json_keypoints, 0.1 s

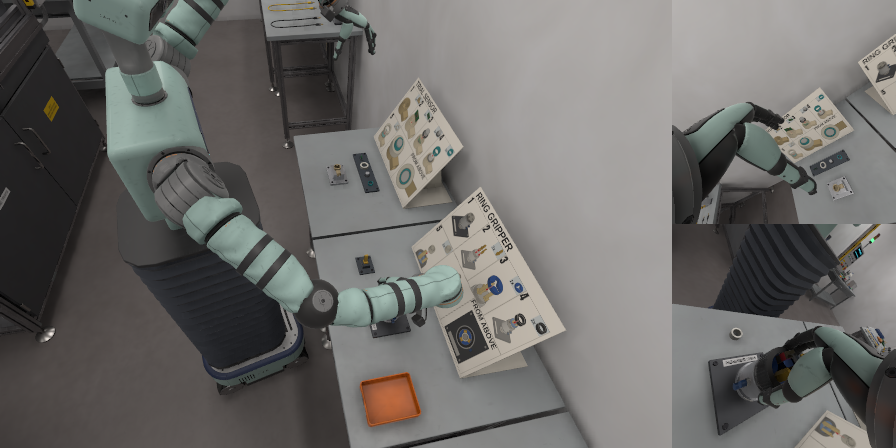R 405 -422 111, 0 -1 -100, -42 91 -1, 61, tips 12 2 105, 18 76 106, 3 76 106. L 476 38 545, 0 0 -100, -100 0 0, 81, tips 13 10 103, 18 -89 104, 3 -90 105. Base. Camera 88 -750 960, 26 57 -78, 92 -39 2
{"right": {"points": [405.2, -421.4, 231.4, 421.9, -459.2, 111.7, 387.6, -385.6, 111.2], "thumb": [12.0, 2.3, 104.7], "index": [18.2, 76.0, 105.6], "middle": [2.8, 76.2, 105.7]}, "left": {"points": [476.4, 37.9, 664.7, 426.0, 38.1, 544.7, 526.6, 38.2, 544.7], "thumb": [12.7, 10.3, 103.3], "index": [17.8, -89.0, 104.3], "middle": [3.4, -89.5, 105.2]}, "base": [0.0, 0.0, 0.000]}

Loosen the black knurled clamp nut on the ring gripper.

{"right": {"points": [403.8, -420.9, 231.3, 402.2, -465.5, 111.5, 405.7, -377.7, 111.0], "thumb": [11.9, -0.4, 104.6], "index": [18.1, 79.4, 105.5], "middle": [2.8, 79.2, 105.7]}, "left": {"points": [475.6, 37.9, 665.1, 425.2, 38.0, 545.1, 525.8, 38.1, 545.0]}, "base": [0.0, 0.1, 0.000]}
